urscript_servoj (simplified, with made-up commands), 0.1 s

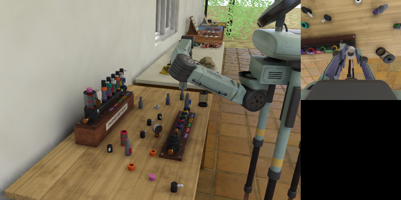R joints -21 112 72 115 64 96 96, 526 -273 988, 2 0 -100, -26 -97 0, 26. Torso joints 618. Base. Camera 559 1189 1459, 10 -93 -36, -99 -12 2
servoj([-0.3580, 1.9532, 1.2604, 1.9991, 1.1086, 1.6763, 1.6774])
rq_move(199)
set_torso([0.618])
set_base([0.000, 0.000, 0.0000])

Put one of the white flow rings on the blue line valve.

servoj([-0.4315, 1.9524, 1.2165, 2.0860, 1.0617, 1.6715, 1.6012])
rq_move(216)
